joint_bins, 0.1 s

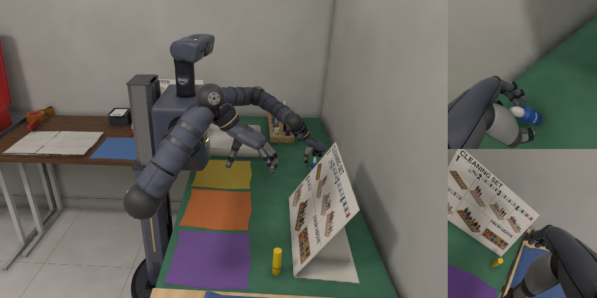R joints 118 100 -60 125 -76 106 -153, 299 -419 356, 0 0 -100, 100 0 0, 96, tips 15 -12 123, 21 106 124, 4 106 125, -13 107 122, -28 104 102. L joints 78 43 -88 105 45 -70 69, 585 156 51, 0 0 -100, -100 0 0, 43, tips 15 -18 125, 23 -76 126, 6 -75 125, -10 -40 66, -21 -39 59. Torso joints 605. Base. Camera 299 -1293 842, -7 89 -45, 100 8 -1

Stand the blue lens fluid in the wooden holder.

128 128 128 128 128 128 128 255 128 128 128 128 128 128 128 128 128 128 128 128 128 128 128 128 128 128 128 128 128 128 91 128 126 128 128 130 128 129 131 128 128 128 128 128 128 128 128 128 128 128
